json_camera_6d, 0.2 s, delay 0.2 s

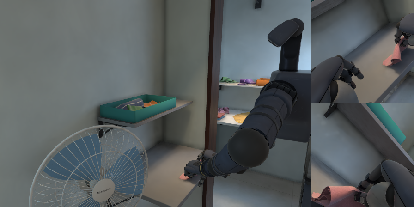R 231 324 1225, -57 52 64, -54 -82 19, 0, tips 15 39 126, 19 53 126, 6 45 63, -10 43 56, -22 42 51. L 180 342 1026, -4 83 56, 55 48 -68, 33, tips 14 -14 125, 15 -80 125, 7 -44 74, -10 -40 66, -22 -39 59. Base. Camera 1419, 0 -98 -21
{"right": {"position": [0.231, 0.324, 1.225], "rotation": [-0.620, 0.242, -0.746, -0.543, -0.819, 0.185], "gripper": 0.000, "thumb": [0.015, 0.039, 0.126], "index": [0.019, 0.053, 0.126], "middle": [0.006, 0.045, 0.063], "ring": [-0.010, 0.043, 0.056], "little": [-0.022, 0.042, 0.051]}, "left": {"position": [0.180, 0.342, 1.026], "rotation": [0.837, -0.280, 0.470, 0.546, 0.483, -0.685], "gripper": 0.033, "thumb": [0.014, -0.014, 0.125], "index": [0.015, -0.080, 0.125], "middle": [0.007, -0.044, 0.074], "ring": [-0.010, -0.040, 0.066], "little": [-0.022, -0.039, 0.059]}, "base": [0.000, 0.000, 0.000]}

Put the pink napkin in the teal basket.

{"right": {"position": [0.210, 0.280, 1.233], "rotation": [-0.615, 0.246, -0.749, -0.581, -0.784, 0.219], "gripper": 0.000, "thumb": [0.016, 0.056, 0.120], "index": [0.019, 0.036, 0.120], "middle": [0.006, 0.045, 0.063], "ring": [-0.010, 0.043, 0.056], "little": [-0.021, 0.041, 0.051]}, "left": {"position": [0.180, 0.342, 1.026], "rotation": [0.837, -0.280, 0.470, 0.546, 0.483, -0.685], "gripper": 0.033, "thumb": [0.015, -0.014, 0.125], "index": [0.015, -0.080, 0.125], "middle": [0.007, -0.044, 0.074], "ring": [-0.010, -0.040, 0.066], "little": [-0.022, -0.039, 0.059]}, "base": [0.000, 0.000, 0.000]}
